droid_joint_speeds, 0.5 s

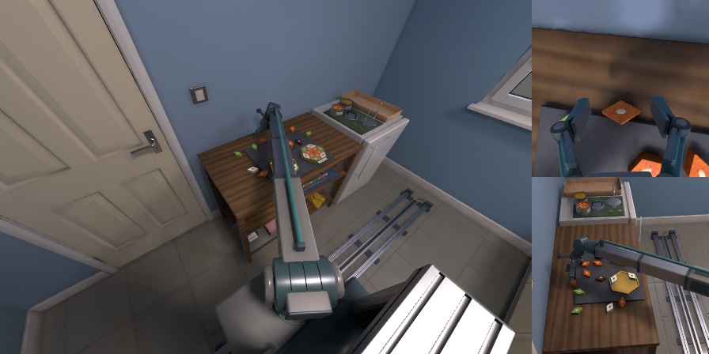R joints 32 88 225 228 21 -72 136, 922 -442 895, 41 15 -90, 17 -98 -9, 78. Torso joints 641. Base. Camera 20 126 1629, 55 -37 -75, -56 -83 0

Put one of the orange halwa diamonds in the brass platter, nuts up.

[0.00, -0.05, -0.005, -0.005, -0.02, 0.06, 0.00, 0.19, 0.000, 0.000, 0.000, 0.000]
